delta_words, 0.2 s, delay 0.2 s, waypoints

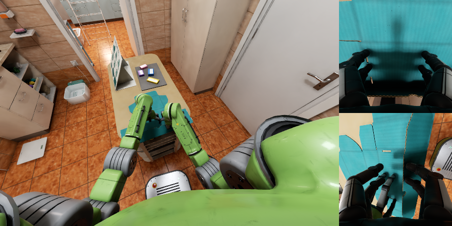R -17 675 381, -13 93 33, 34 36 -87, 47, tips 18 -33 147, 18 31 146, -18 30 146, -18 -33 147. L -138 726 387, 0 100 0, 93 0 37, 110, tips 18 63 147, 18 -63 147, -18 -63 147, -18 64 147. Base. Head -14 57. Camera 1603, 0 84 55, 100 0 0

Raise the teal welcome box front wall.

R up 6 tipaway 0 open 3t500495500i500503500m500503500r500495500 L left 2 down 14 near 4 tipaway 0 close 4t500500500i500502501m500501501r500497500 B500500500
